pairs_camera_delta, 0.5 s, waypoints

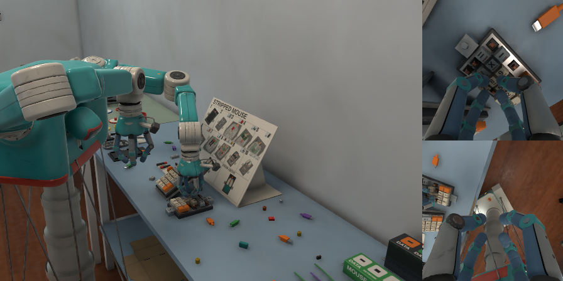R -207 48 1073, 0 93 36, -99 4 -11, 29, tips 0 -21 123, 22 0 123, 0 21 123, -21 0 123. L -68 174 1329, 0 93 36, 48 32 -81, 19, tips 0 16 124, 15 0 124, 0 -16 123, -15 0 124. Base. Camera 702, 1 -93 -37

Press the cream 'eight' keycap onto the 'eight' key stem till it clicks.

R: position x=+0 y=+0 z=+0 thumb thumb_x=+0 thumb_y=+0 thumb_z=+0 index index_x=+0 index_y=+0 index_z=+0 middle middle_x=+0 middle_y=+1 middle_z=+0 ring ring_x=+0 ring_y=+0 ring_z=+0 | L: position x=+0 y=+4 z=+2 grip=-19 thumb thumb_x=+0 thumb_y=-19 thumb_z=-8 index index_x=-26 index_y=+0 index_z=-13 middle middle_x=+0 middle_y=+25 middle_z=-13 ring ring_x=+25 ring_y=+0 ring_z=-13
